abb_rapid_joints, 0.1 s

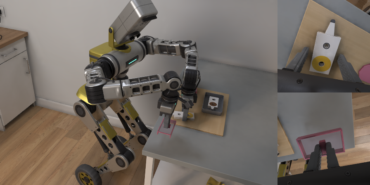R joints 112 50 -97 91 -76 99 -152, 470 -262 88, 0 0 -100, 24 -97 0, 13. L joints 103 -2 -98 67 106 -87 -85, 468 -67 25, 0 -1 -100, -46 89 -1, 68. Torso joints 221. Base. Camera 854 -1129 818, -44 72 -53, 84 55 5
T_ROB_R: MoveAbsJ [111.5,49.6,-97.4,91.2,-76.1,98.7,-151.9], vmax, fine, tool0;
T_ROB_R: g_MoveTo 12.9;
T_ROB_L: MoveAbsJ [103.2,-1.8,-97.9,66.7,105.7,-87.2,-85.5], vmax, fine, tool0;
T_ROB_L: g_MoveTo 68.3;
Set_torso [220.7];
Set_base [0.0,0.0,0.0];

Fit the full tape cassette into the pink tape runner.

T_ROB_R: g_MoveTo 0.5;
T_ROB_L: MoveAbsJ [103.2,-1.9,-98.6,66.6,106.0,-86.7,-85.7], vmax, fine, tool0;
T_ROB_L: g_MoveTo 28.3;
